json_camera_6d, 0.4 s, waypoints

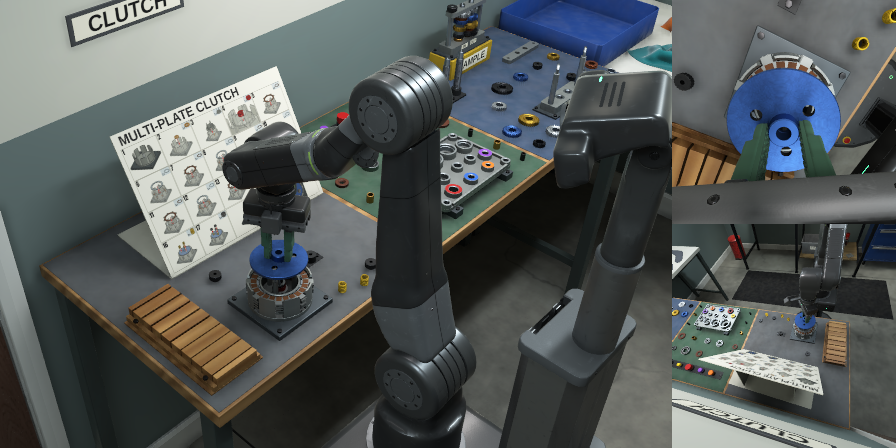R -105 52 1470, -2 79 62, 98 15 -16, 27. Base. Camera 1945, 2 -79 -62
{"arm": {"position": [-0.105, 0.052, 1.470], "rotation": [0.219, -0.600, 0.769, 0.975, 0.152, -0.159], "gripper": 0.027}, "base": [0.000, 0.000, 0.000]}

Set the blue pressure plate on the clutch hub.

{"arm": {"position": [-0.106, 0.062, 1.478], "rotation": [0.210, -0.601, 0.771, 0.977, 0.147, -0.152], "gripper": 0.000}, "base": [0.000, 0.000, 0.000]}
